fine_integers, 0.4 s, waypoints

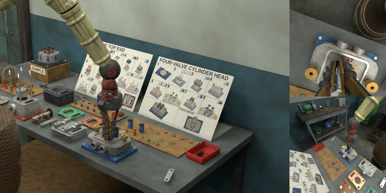R 547 90 86, 0 0 -100, -95 32 0, 7. Base. Camera 596 -1530 929, 5 92 -38, 100 -4 3
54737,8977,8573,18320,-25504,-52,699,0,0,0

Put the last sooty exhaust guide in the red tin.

55022,8892,16149,18336,-25539,-41,0,24,1,0
